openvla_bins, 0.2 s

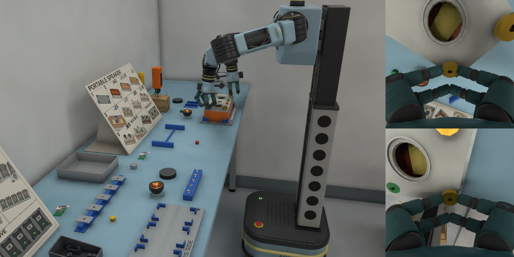R 221 -172 1794, 15 92 37, 9 -38 92, 18, tips 19 -17 108, 19 18 108, -19 5 107, -19 -6 107. L 53 -92 1607, -12 94 33, 44 34 -83, 18, tips 19 17 108, 19 -17 108, -19 -6 107, -19 5 107. Base. Camera 597, -1 -92 -39

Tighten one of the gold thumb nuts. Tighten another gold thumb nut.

128 128 128 128 128 128 10 128 123 132 128 136 134 128 135 133 128 123 133 128 128 128 128 128 128 9 128 133 131 128 120 132 128 121 133 128 133 133 128 128 128
